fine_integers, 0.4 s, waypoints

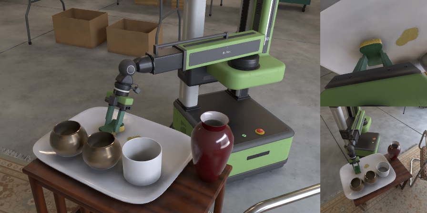R 181 -726 475, 20 -36 -91, 87 49 0, 43. Camera 1305 -988 1253, -79 34 -51, 38 92 2
18056,-72621,47474,13926,23759,-3025,4259

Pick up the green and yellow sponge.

21002,-70226,48921,12961,23003,-3585,4159
